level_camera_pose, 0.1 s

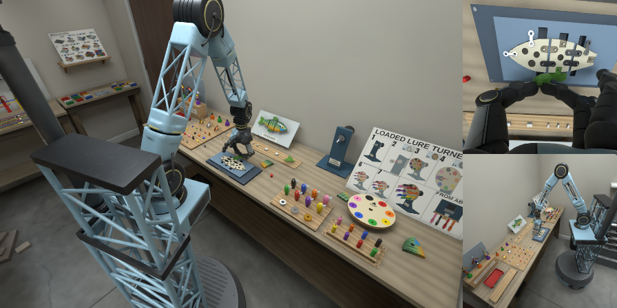R 28 717 961, 0 100 0, -72 0 69, 3, tips 0 -15 158, 30 110 167, 0 12 161, -30 113 167. Base. Camera 773, -3 59 81, 100 4 0
R507679490500600500428500569003t500500500i500500500m500500500r500500500 B500500500

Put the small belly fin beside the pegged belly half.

R494680486500600500428500570000t500503498m500496498r500504496
